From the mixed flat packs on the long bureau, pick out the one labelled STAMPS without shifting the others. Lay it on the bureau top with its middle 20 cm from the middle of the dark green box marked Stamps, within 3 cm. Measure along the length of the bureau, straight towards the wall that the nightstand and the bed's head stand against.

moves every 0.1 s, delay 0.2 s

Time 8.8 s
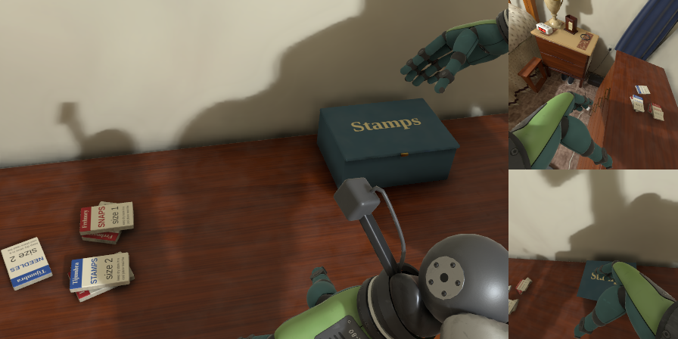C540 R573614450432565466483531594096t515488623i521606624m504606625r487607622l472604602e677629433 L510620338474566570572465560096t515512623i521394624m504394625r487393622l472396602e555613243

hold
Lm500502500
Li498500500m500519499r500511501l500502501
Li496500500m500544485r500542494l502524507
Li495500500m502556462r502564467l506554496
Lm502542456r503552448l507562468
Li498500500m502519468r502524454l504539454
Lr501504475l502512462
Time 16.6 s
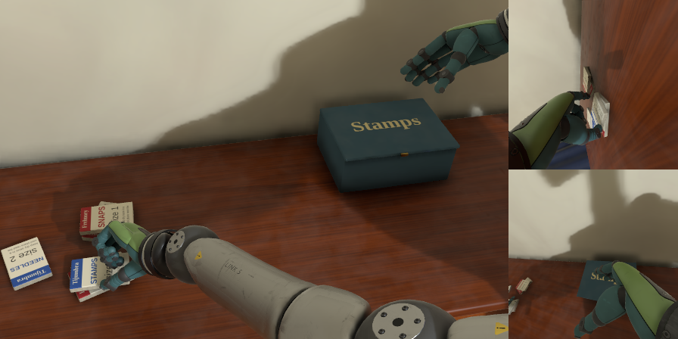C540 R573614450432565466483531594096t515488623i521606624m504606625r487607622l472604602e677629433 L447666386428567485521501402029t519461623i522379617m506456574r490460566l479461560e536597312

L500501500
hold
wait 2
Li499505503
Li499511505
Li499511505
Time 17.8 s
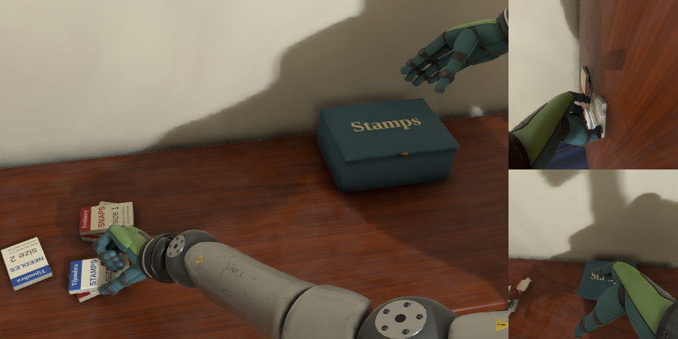C540 R573614450432565466483531594096t515488623i521606624m504606625r487607622l472604602e677629433 L447668386428567485521501402026t518465625i521393623m506456574r490460566l479461560e537598313

Lt507499499i500512502
Lt508498499i500512502
hold
hold
L500497500
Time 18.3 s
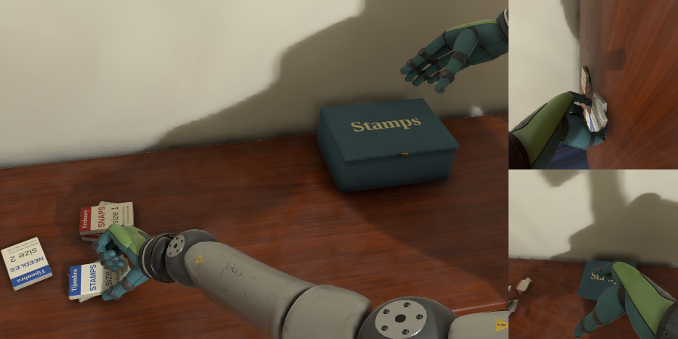C540 R573614450432565466483531594096t515488623i521606624m504606625r487607622l472604602e677629433 L447668386428567485521501402029t525473625i522402625m506456574r490460566l479461560e537598313

L500492500
L501485501
L502481502
L504481505
L507484508
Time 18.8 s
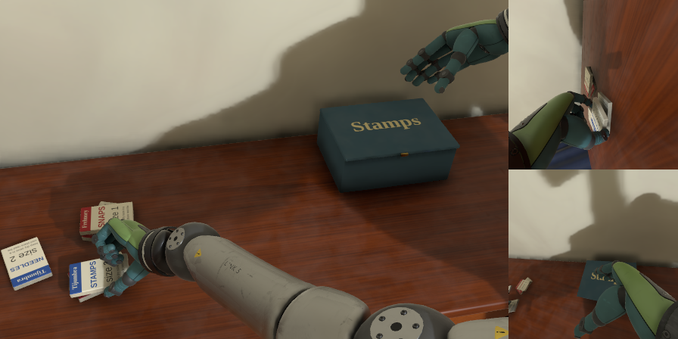C540 R573614450432565466483531594096t515488623i521606624m504606625r487607622l472604602e677629433 L447663386428567485521501402029t528474625i522404626m506456574r490460566l479461560e535597310

L506492506
L502497502
hold
hold
L507499506500502500500e499496501
L515498513500503500500
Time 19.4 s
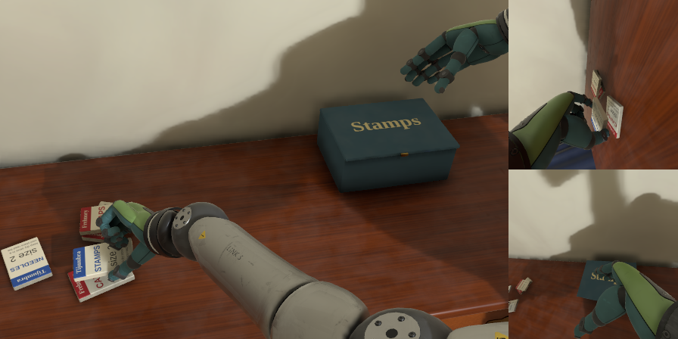C540 R573614450432565466483531594096t515488623i521606624m504606625r487607622l472604602e677629433 L449658388428567485521501402029t528474625i522404626m506456574r490460566l479461560e533594307

L522497520500504500500
L527497524500505500500
L532497529500507500500
L536496533500509500500
L537497534500509500500
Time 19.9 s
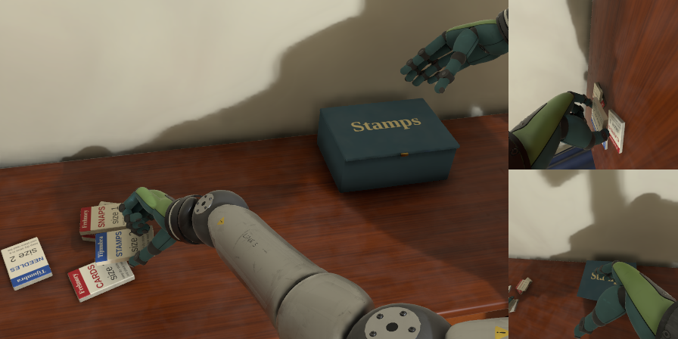C540 R573614450432565466483531594096t515488623i521606624m504606625r487607622l472604602e677629433 L457657396427567489515501401029t528474625i522404626m506456574r490460566l479461560e533594308

L538497534500510500500e504498514
L539498534500511499500
L537498534500510499500
L538500535500510500500
L538500534500511500500
